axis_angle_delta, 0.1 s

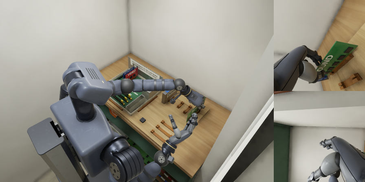R 422 -193 341, 44 58 68, 82 -57 -5, 96, tips 15 -12 123, 21 106 124, 4 106 125, -13 107 122, -28 104 102. L 711 -101 109, 50 2 -87, -10 99 -4, 19, tips 15 -30 124, 23 -63 126, 6 -64 126, -10 -40 66, -21 -39 60. Base. Camera -81 -491 1088, 43 55 -72, 78 -63 -2

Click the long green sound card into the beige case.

right position: 0.0 0.0 0.0; index: 0.0 0.0 0.0; ring: 0.0 0.0 0.0
left position: 0.0 0.0 0.1; gripper: 1.0; thumb: 0.0 -0.4 0.0; index: 0.0 0.6 0.0; middle: 0.0 0.5 0.0; ring: 0.0 0.0 0.0; little: 0.0 0.0 0.0
base: 0.0 0.0 0.0
